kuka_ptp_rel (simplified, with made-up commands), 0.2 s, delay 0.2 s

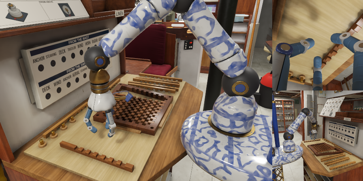R joints 1 34 40 101 -26 55 -40, 467 221 82, 0 0 -100, 2 100 0, 43, tips 0 -16 147, 31 18 146, -31 18 147. Torso joints 549. Base. Camera 143 677 487, 37 -83 -43, -92 -39 -2

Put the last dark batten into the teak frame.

PTP_REL {A1 -2.62, A2 2.45, A3 -0.58, A4 -1.89, A5 -1.30, A6 -0.28, A7 2.16}
GRIP(42.8)
